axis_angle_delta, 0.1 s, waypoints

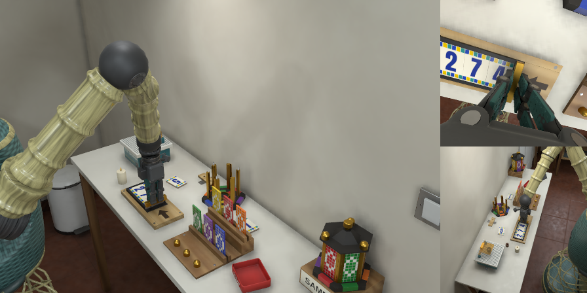R 566 -96 864, 0 0 -100, 2 -100 0, 13. Base. Camera 16 -1364 1789, 49 74 -47, 83 -56 -2

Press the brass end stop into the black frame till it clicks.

position: 0.0 0.0 -0.2; gripper: 0.0
base: 0.0 0.0 0.0
